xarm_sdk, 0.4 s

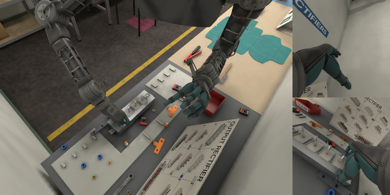R 386 -140 34, -10 4 -99, 30 95 1, 31, tips 16 15 108, 16 79 109, 6 43 69, -11 41 61. L 460 93 395, 77 -62 -15, -50 -44 -75, 96, tips 15 12 123, 21 -106 124, 4 -106 125, -13 -107 122. Base. Camera 745 87 805, -56 -16 -81, -30 95 3
right.set_servo_cartesian([385.5, -139.5, 34.3, 179.6, -6.3, 162.4])
right.set_gripper_position(274)
right.move_thumb(15.7, 15.1, 108.0)
right.move_index(15.8, 78.6, 108.8)
right.move_middle(6.2, 43.4, 69.4)
right.move_ring(-10.5, 41.2, 61.4)
left.set_servo_cartesian([460.0, 92.7, 394.6, -101.5, -40.4, -121.0])
left.set_gripper_position(850)
left.move_thumb(15.0, 12.0, 123.1)
left.move_index(21.1, -105.7, 124.2)
left.move_middle(4.0, -106.2, 125.3)
left.move_ring(-12.6, -106.9, 121.5)
base.move(0.0, 0.0, 0.0)

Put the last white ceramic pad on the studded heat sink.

right.set_servo_cartesian([383.3, -138.4, 77.4, 179.6, -6.3, 161.0])
right.set_gripper_position(306)
right.move_thumb(14.7, 12.2, 110.0)
right.move_index(14.8, 80.6, 110.8)
right.move_middle(6.2, 43.4, 73.1)
right.move_ring(-9.5, 40.1, 65.1)
left.set_servo_cartesian([459.9, 92.6, 394.6, -101.5, -40.4, -120.9])
base.move(0.0, -0.1, 0.0)
